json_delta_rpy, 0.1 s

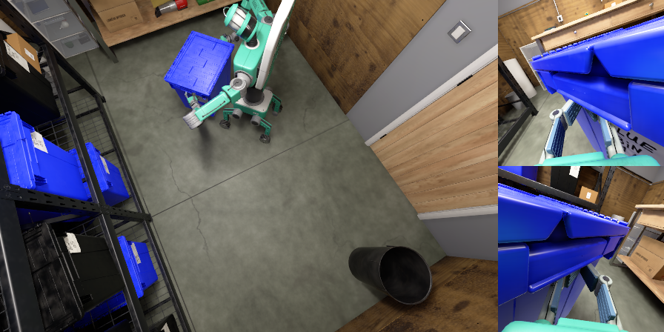R 493 -260 555, 76 64 -6, 65 -76 8, 0. L 492 262 554, 77 -64 -7, -64 -76 -8, 0. Base. Camera -327 1146 2130, 7 -29 -96, -93 -36 4

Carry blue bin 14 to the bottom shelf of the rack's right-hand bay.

{"base": {"forward": 19.7, "left": 5.2, "turn_left": 1.7}}
